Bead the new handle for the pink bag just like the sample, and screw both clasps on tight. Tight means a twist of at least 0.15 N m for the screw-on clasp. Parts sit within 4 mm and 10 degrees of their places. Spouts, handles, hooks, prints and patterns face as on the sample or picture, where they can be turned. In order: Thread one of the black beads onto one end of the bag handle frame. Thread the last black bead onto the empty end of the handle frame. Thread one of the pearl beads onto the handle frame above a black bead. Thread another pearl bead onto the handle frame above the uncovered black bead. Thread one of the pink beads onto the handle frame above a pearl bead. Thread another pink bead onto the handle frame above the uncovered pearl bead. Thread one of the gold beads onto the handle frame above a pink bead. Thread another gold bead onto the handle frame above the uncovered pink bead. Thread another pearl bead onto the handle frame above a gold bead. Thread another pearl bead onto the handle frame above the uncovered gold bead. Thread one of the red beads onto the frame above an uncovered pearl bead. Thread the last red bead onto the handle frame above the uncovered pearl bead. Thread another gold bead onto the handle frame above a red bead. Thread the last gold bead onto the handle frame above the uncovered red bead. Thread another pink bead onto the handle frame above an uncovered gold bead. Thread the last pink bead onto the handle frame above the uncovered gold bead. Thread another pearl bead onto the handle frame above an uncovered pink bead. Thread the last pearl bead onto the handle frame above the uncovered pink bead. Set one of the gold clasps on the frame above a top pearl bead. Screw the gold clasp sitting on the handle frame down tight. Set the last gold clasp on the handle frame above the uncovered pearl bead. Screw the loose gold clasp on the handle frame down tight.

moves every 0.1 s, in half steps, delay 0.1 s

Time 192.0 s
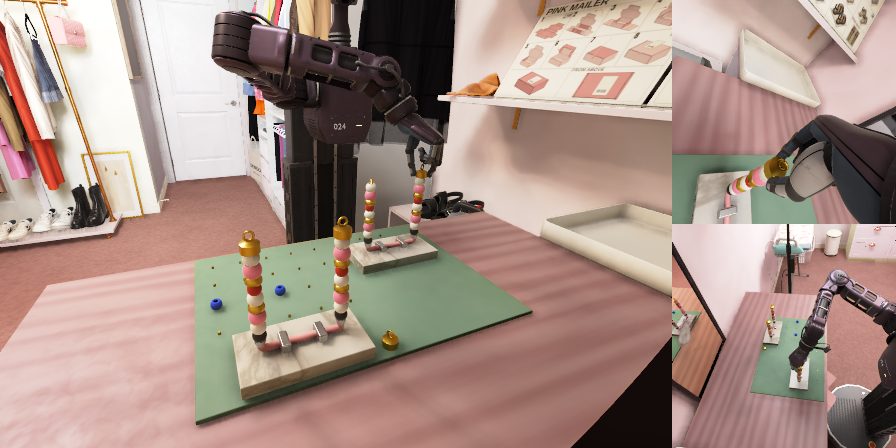C524 R546544413500600500596500472011t513522605i514553606m506538563r492535556l483533550e458487413

Rt501495500i498505500
Rt500495500i499505500
Rt496497500i504503500
Rt489500500i510500500
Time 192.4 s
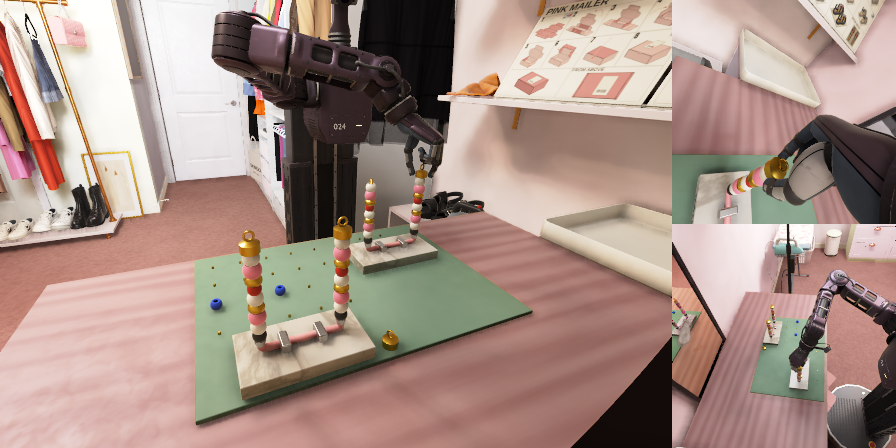C524 R546543413500600500596500472018t514518605i512558606m506538563r492535556l483533550e458487413

Rt485505500i514495500
Rt486507500i512494500
Rt495509500i505492499
Rt503510499i497490498
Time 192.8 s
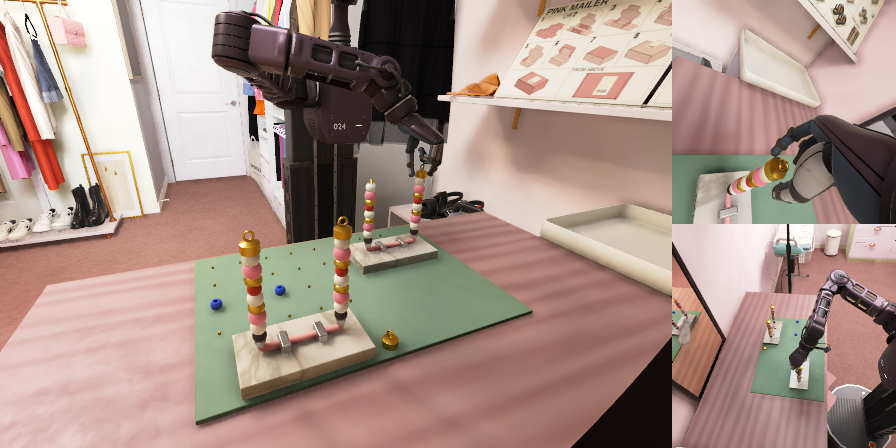C524 R546543413500600499596500472012t498521605i527554606m506538563r492535556l483533550e458487413

Rt509511499i494488497
Rt509507500i494492498
Rt508505500
Rt508505499
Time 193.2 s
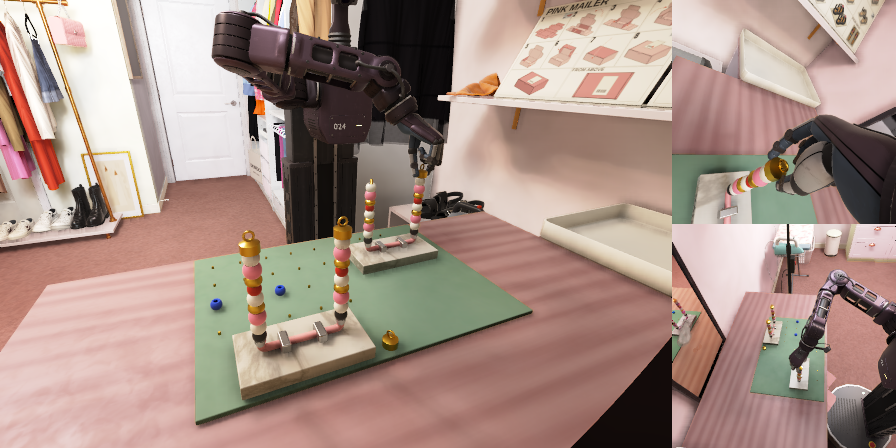C524 R546543413500600500596500472004t502527605i525549606m506538563r492535556l483533550e458487413

Rt509505498i495493497
Rt510506498i494493497
Rt510506498i493493497
Rt510508498i494492497
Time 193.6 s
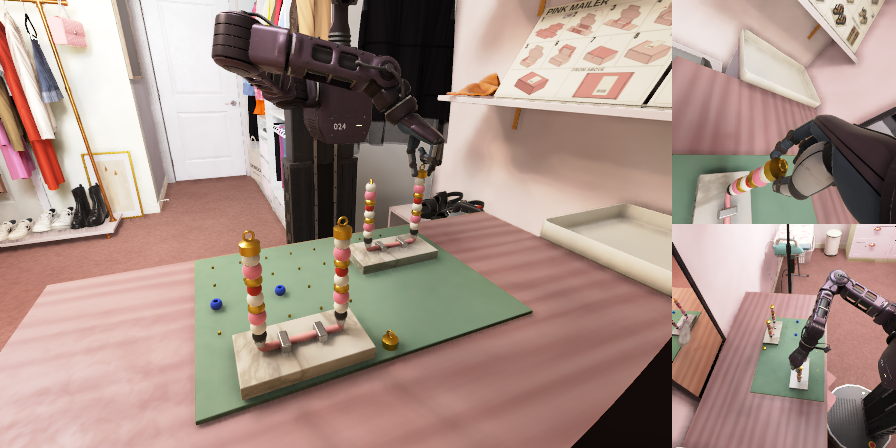C524 R546544413500600500596500472009t506524605i520552606m506538563r492535556l483533550e458487413

Rt509509497i495491497
Rt508510497
Rt504499500i497501500
Rt502496500i498504500
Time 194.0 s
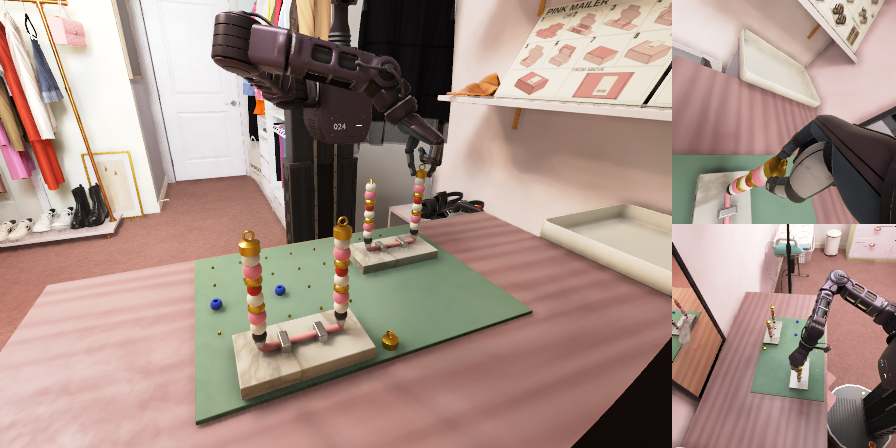C524 R546544413500600500596500472011t513522605i514553606m506538563r492535556l483533550e458487413

Rt501495500i499505500
R501500503t498496500i501504500
Rt492499500i508501500
Rt486503500i513497500
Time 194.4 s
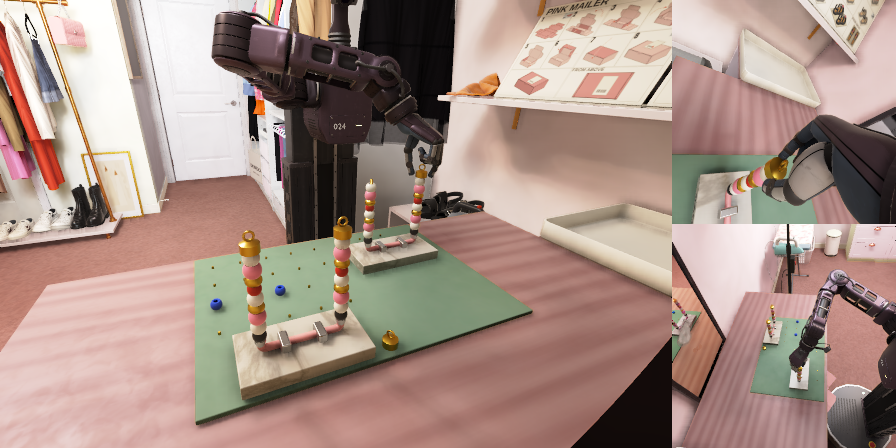C524 R546544413500600499596500472019t513517605i513558606m506538563r492535556l483533550e458487413

Rt485507500i514494500
Rt491508500i508493500
Rt500510500i501491499
Rt507511499i495489497
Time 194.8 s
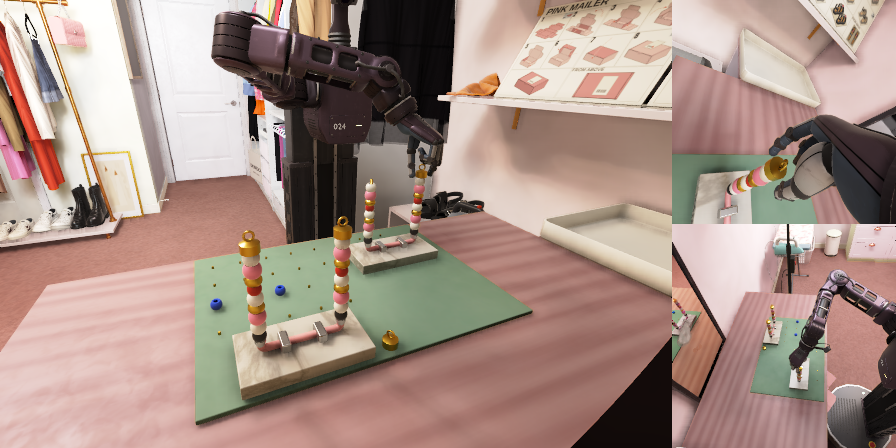C524 R546544413500600500596500472010t498523605i528552607m506538563r492535556l483533550e458487413

Rt508510499i493489497
Rt508505499i494492497
Rt508504499
Rt509504499i494493497
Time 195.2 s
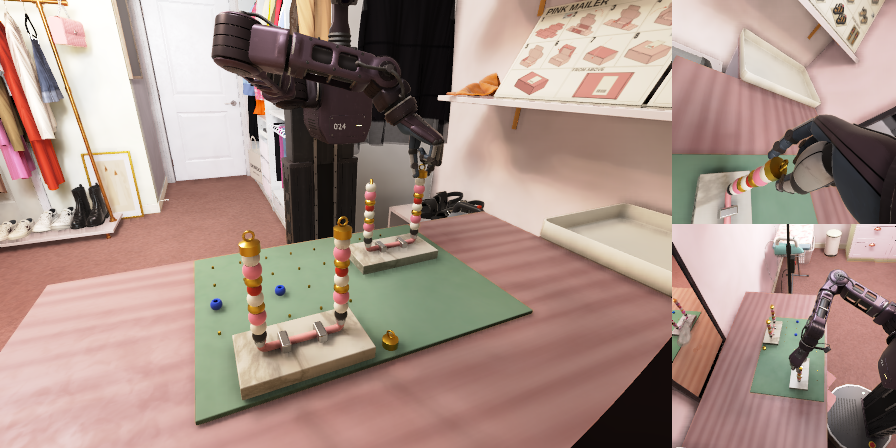C524 R546544413500600500596500472004t501528605i525549606m506538563r492535556l483533550e458487413

Rt509505498i494493497
Rt509506498i493493497
Rt510508498i494492497
Rt509509498i494491497
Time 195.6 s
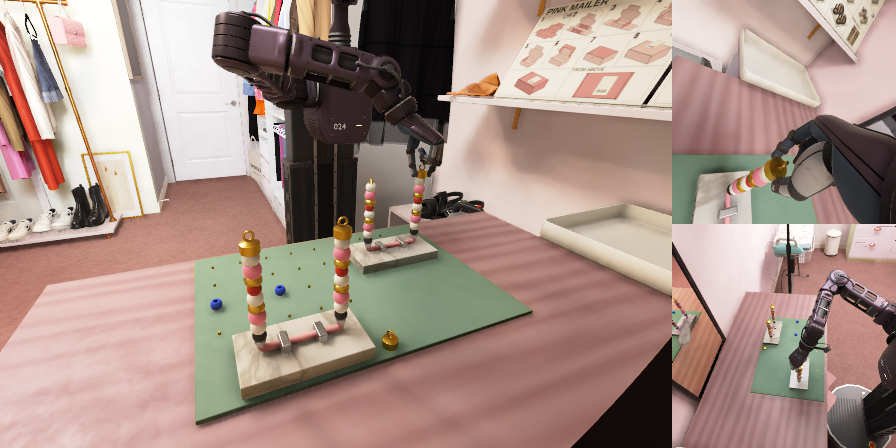C524 R546544413500600500596500472010t507523605i519553606m506538563r492535556l483533550e458487413

Rt509509497
hold
Rt502497499i499502500
Rt501495500i499505500
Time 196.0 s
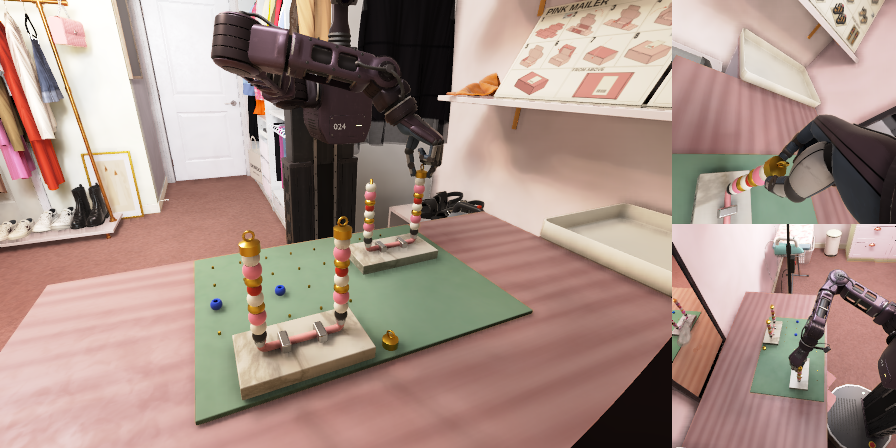C524 R546544413500600499596500472011t515522604i513553606m506538563r492535556l483533550e458487413

Rt499495500i500505500
Rt494497500i505503500
R501500503t487501500i511499500
Rt484505500i514495500
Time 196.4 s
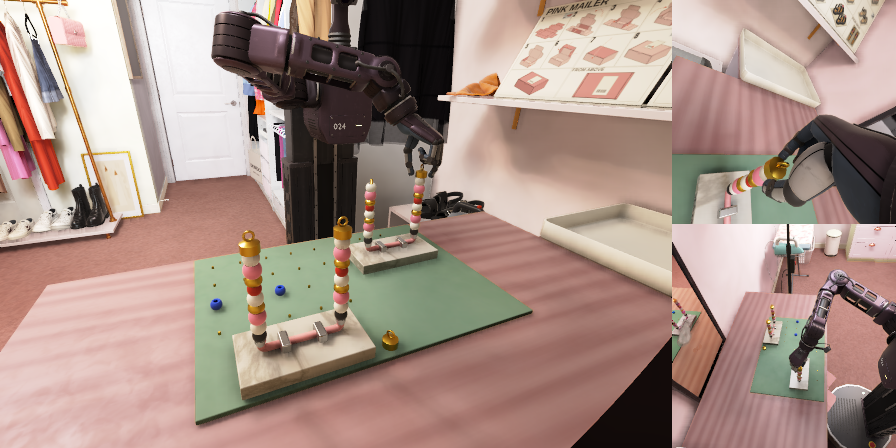C524 R546544413500600499596500472019t511517604i515558606m506538563r492535556l483533550e458487413

Rt489508500i511493500
Rt497509500i504492499
Rt505511500i497490498
Rt508511499i493489497
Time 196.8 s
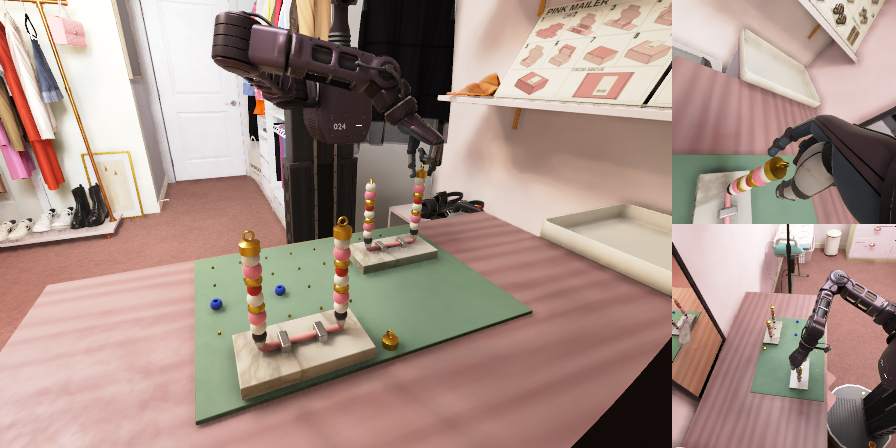C524 R546544413500600499596500472007t499525605i527550606m506538563r492535556l483533550e458487413

Rt509506500
Ri495493498
Rt508505499i494493497
Rt509505498i494493497
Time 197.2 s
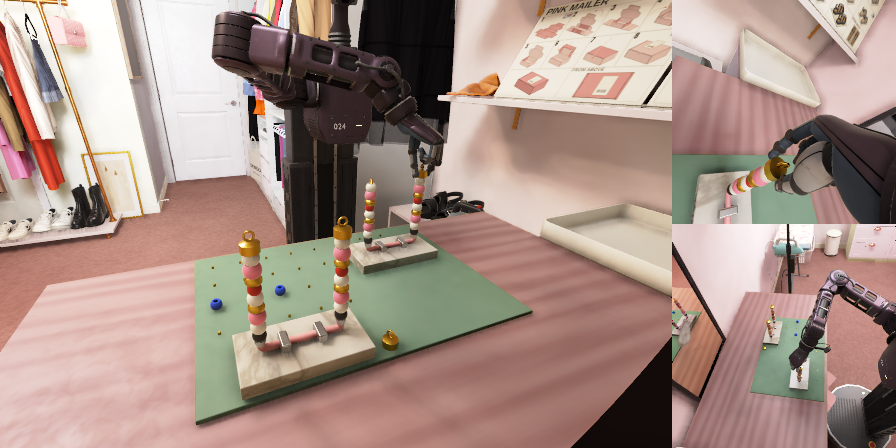C524 R546544413500600499596500472005t503527605i524550606m506538563r492535556l483533550e458487413

Rt510506498i494493497
Rt510507498i494492497
Rt510508497i494491497
Rt509509497
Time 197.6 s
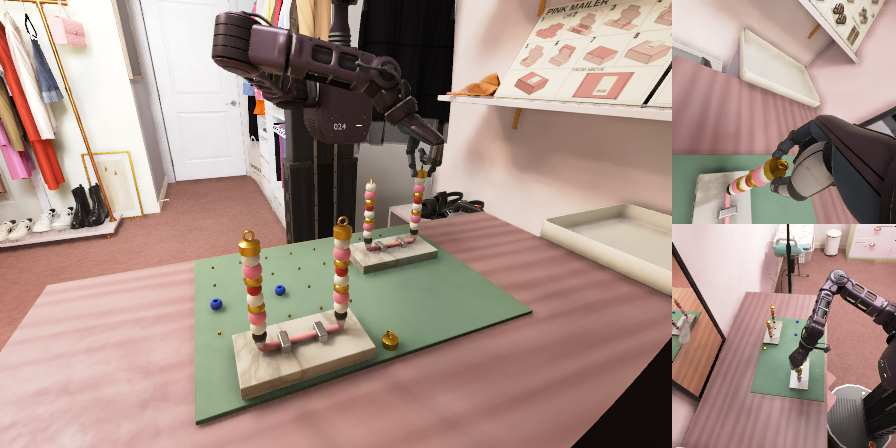C524 R546544413500600500596500472010t508523605i518553606m506538563r492535556l483533550e458487413

hold
Rt503499500i498501500
Rt502496500i498504500
Rt501495500i498505500
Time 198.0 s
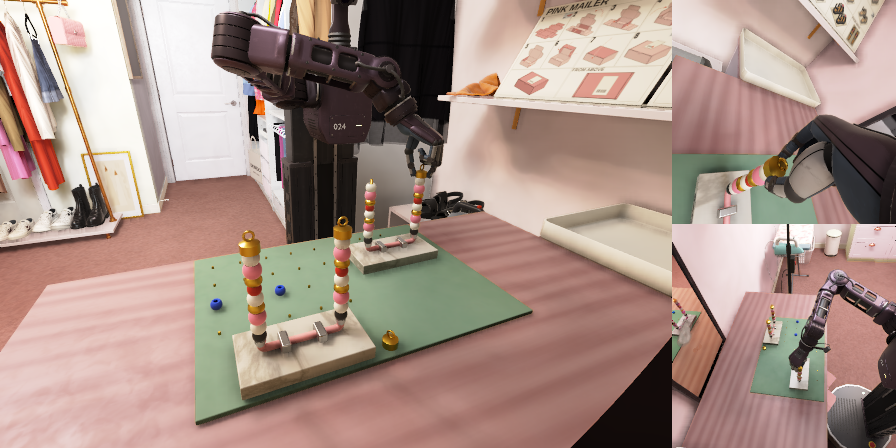C524 R546544413500600500596500472013t514521605i513554606m506538563r492535556l483533550e458487413

Rt497496500i502504500
Rt490499500i509501500
Rt485504500i514496500
Rt486507500i514493500
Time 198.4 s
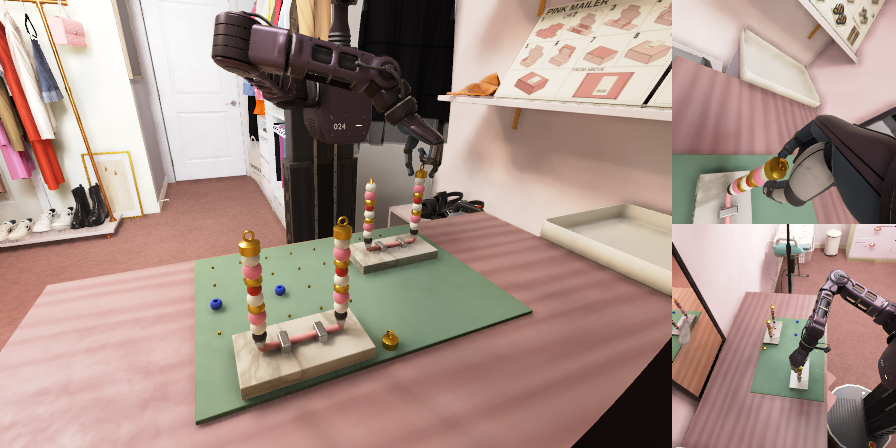C524 R546544413500600500596500472019t511517605i515558606m506538563r492535556l483533550e458487413

Rt493508500i507492500
Rt502510499i499491498
Rt507511499i493489497
Rt509507499
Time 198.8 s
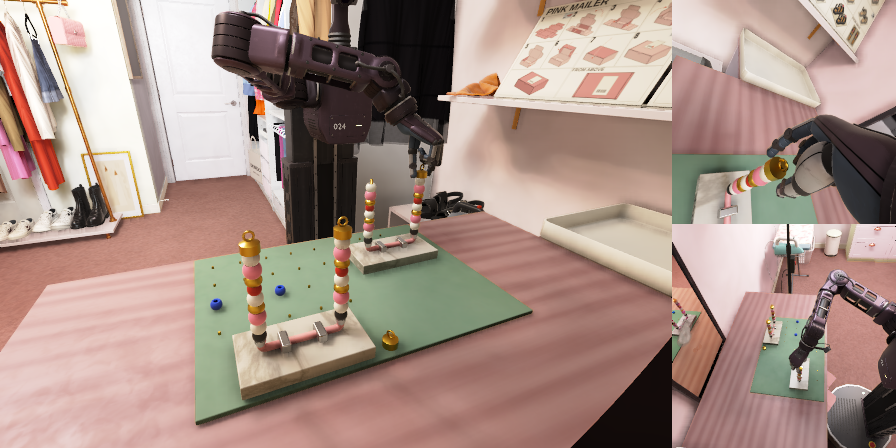C524 R546544413500600500596500472004t500527605i527549606m506538563r492535556l483533550e458487413

Rt508505500
Ri495493498
Rt508505499i494493497
Rt509505498i493493497
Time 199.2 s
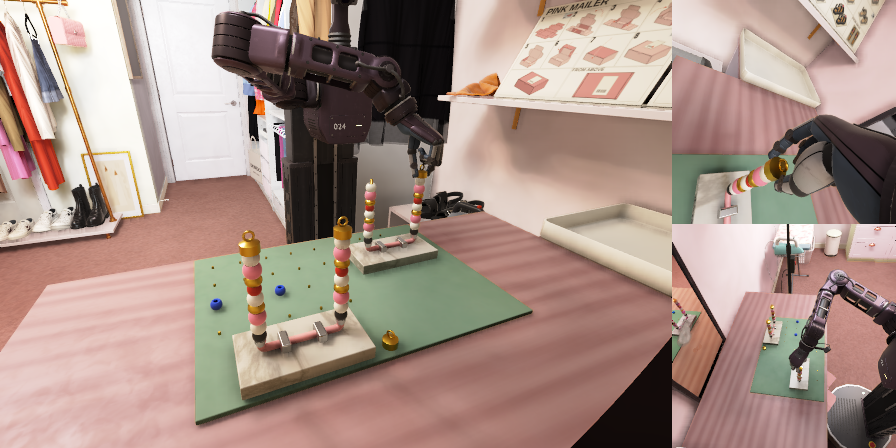C524 R546544413500600500596500472005t503527605i525550606m506538563r492535556l483533550e458487413

Rt510506498i493492497
Rt510507498i494492497
Rt509509497i495491497
Rt508510497
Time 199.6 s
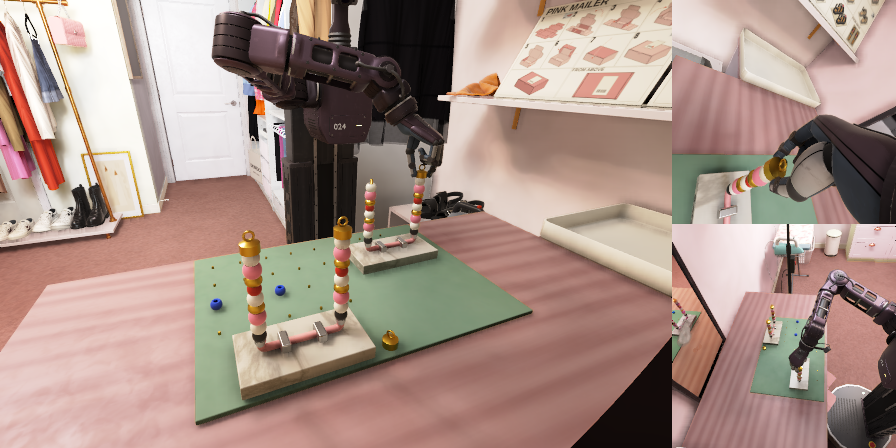C524 R546544413500600500596500472011t510523605i516553606m506538563r492535556l483533550e458487413

Rt504499500i498501500
Rt502497500i499503500
Rt501495500i499505500
Rt499496500i500504500
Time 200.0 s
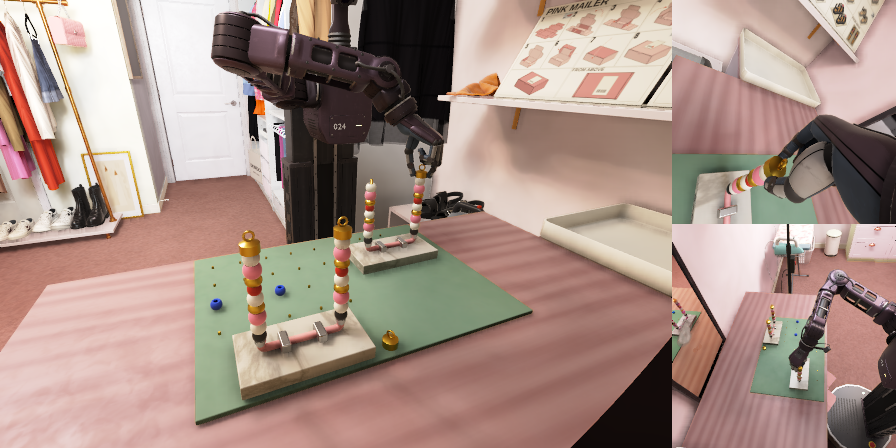C524 R546544413500600500596500472014t514520605i513555606m506538563r492535556l483533550e458487413

R501500503t493498500i506502500
Rt487502500i512498500
Rt485506500i514494500
Rt490508500i510493500
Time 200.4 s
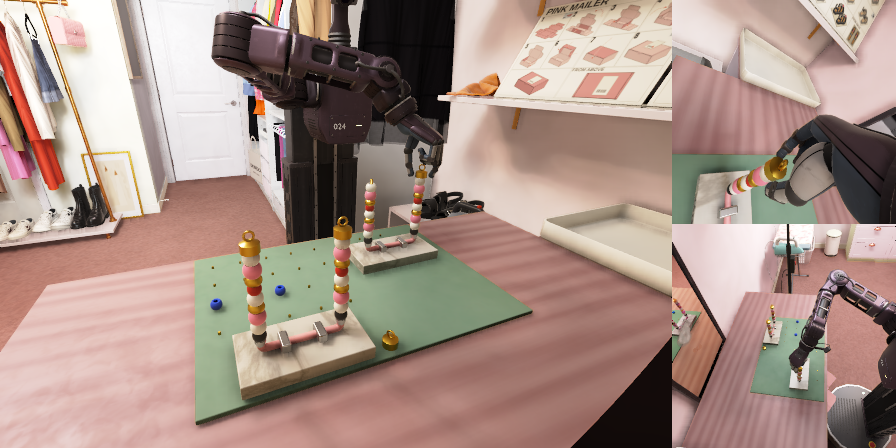C524 R546544413500600499596500472017t505518605i521557606m506538563r492535556l483533550e458487413

Rt498509500i502491499
Rt506511499i496489498
Rt508511499i493489497
Rt508505499i494492497
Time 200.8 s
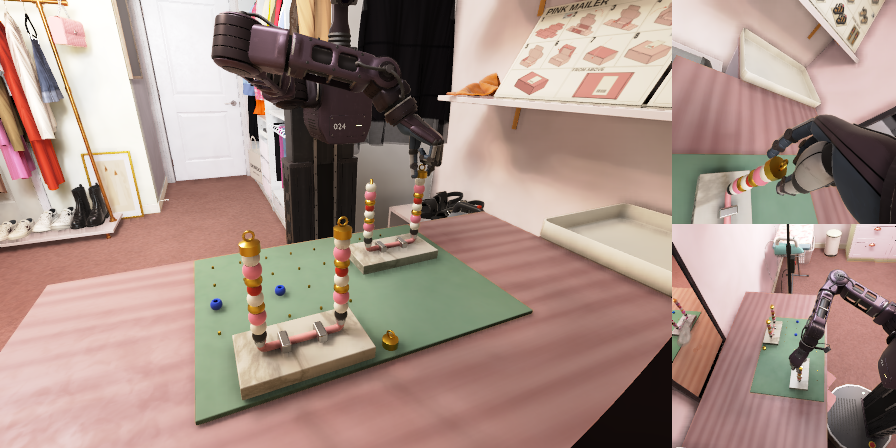C524 R546544413500600500596500472003t501528605i526549606m506538563r492535556l483533550e458487413

Rt508504499
Rt509504499i495493497
Rt509505499i494493497
Rt509506498i493493497
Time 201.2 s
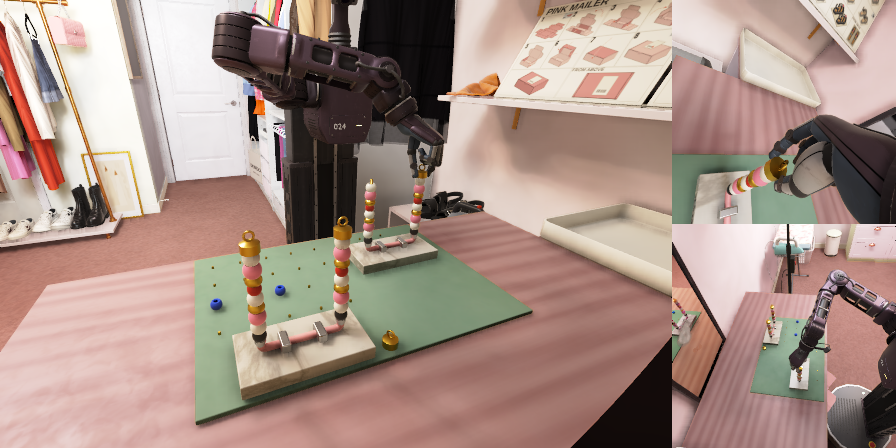C524 R546544413500600500596500472006t504525605i523550606m506538563r492535556l483533550e458487413

Rt510507498i493492497
Rt509508497i494491497
Rt508509497
Rt507510497
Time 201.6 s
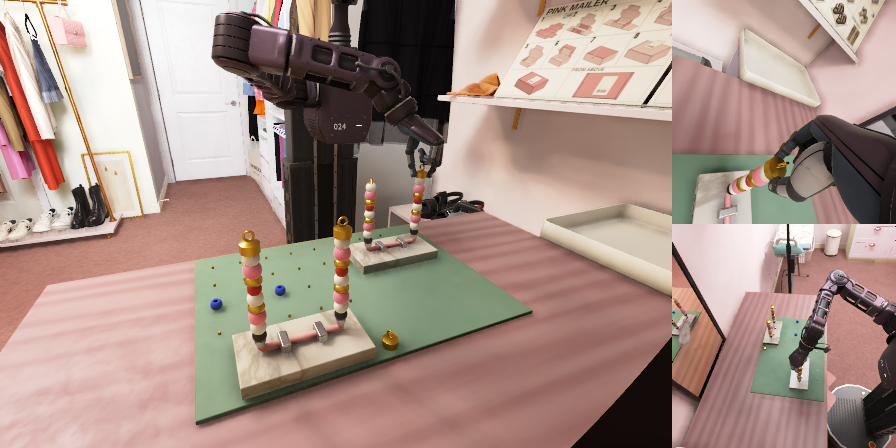C524 R546544413500600500596500472011t511522605i514553606m506538563r492535556l483533550e458487413

Rt503498500i499502500
Rt502495500i499505500
Rt501495500i499505500
Rt496496500i504503500
